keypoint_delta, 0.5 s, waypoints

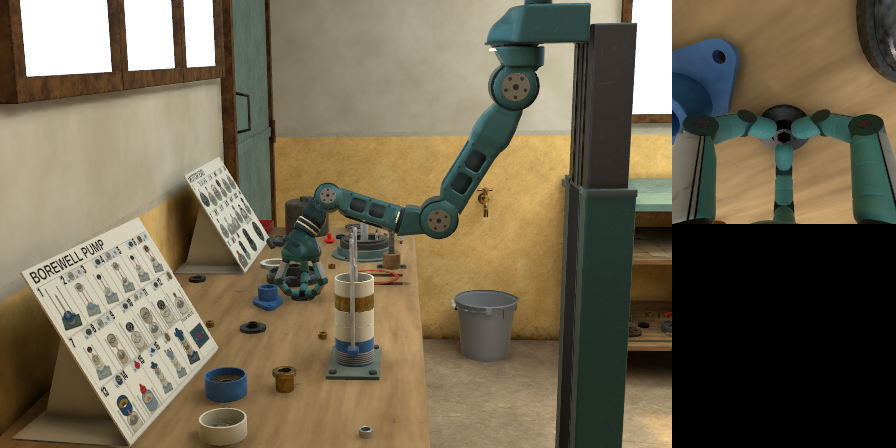R -89 560 1901, 0 100 0, 90 0 43, 18, tips 0 -17 136, 15 9 136, -15 9 136. Base. Camera 565, 0 20 98, 100 2 0

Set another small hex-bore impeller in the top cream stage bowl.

R500470505515500507485500493t500505496i492495495m509495494 B500500500
